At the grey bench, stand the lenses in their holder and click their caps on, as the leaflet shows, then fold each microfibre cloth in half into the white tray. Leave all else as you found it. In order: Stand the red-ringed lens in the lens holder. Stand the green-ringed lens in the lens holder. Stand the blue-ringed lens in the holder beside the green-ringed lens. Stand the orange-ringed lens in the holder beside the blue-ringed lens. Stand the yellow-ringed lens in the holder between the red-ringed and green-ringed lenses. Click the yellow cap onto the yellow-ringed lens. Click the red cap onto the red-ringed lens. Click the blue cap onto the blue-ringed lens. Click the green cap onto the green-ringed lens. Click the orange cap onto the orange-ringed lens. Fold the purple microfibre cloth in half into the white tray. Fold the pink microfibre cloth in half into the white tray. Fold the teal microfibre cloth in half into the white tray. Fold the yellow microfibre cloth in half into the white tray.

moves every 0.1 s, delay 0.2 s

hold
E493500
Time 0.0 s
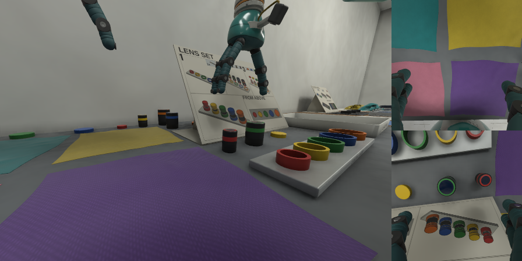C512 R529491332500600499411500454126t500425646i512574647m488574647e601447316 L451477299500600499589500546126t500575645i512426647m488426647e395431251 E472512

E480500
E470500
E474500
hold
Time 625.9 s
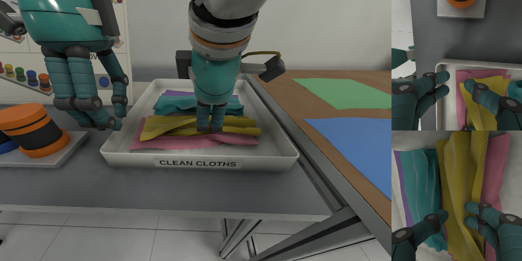C540 R506538312501590544497544410022t500479645i512519646m488519646e580482296 L468531298499600491504509600020t500519645i512482647m488482647e395463289 E500540

R500501501496500500500
R500501501497500500500
R500501501497500500500
R500501501497500500500
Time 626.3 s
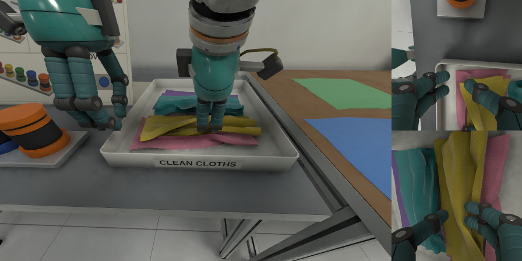C540 R506539312501592539497539408022t500479645i512519646m488519646e580482296 L468531298499600491504509600020t500519645i512482647m488482647e395463289 E500540

R500501501497500500500
R500501501497500500500
R500501500496500500500
R500501501497500500500
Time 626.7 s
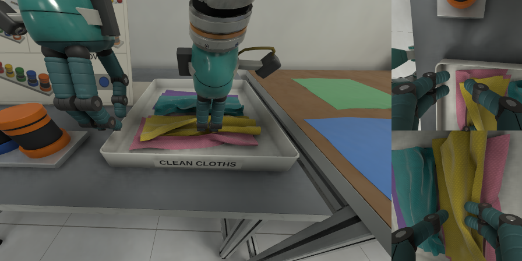C540 R506539312501594534497534406022t500479645i512519646m488519646e580482296 L468531298499600491504509600020t500519645i512482647m488482647e395463289 E500540

R500501501497500500500
R500501501497500500500
R500501501497500500500
R500501501496500500500
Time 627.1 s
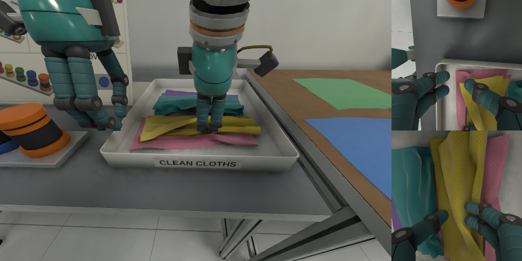C540 R506540313501596529496530405022t500479645i512519646m488519646e580482296 L468531298499600491504509600020t500519645i512482647m488482647e395463289 E500540

R500501501496500500500
R500501501497500500500
R499501501497500500500
R499501500497500500500
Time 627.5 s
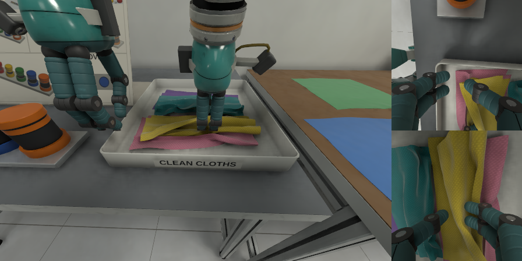C540 R506540313501597524497524403022t500479645i512519646m488519646e580481296 L468531298499600491504509600020t500519645i512482647m488482647e395463289 E500540

R500501500498500500500
R500501501498500500500
R500501501498500500500
R500501501498500500500
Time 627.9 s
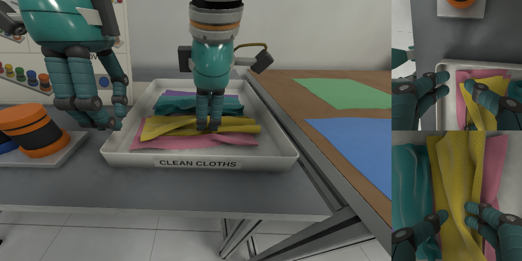C540 R506541313501598521497521402022t500479645i512519646m488519646e580482296 L468531298499600491504509600020t500519645i512482647m488482647e395463289 E500540

R500501500498500500500
R500500500498500500500
R500500501498500500500
R501501501498500500500
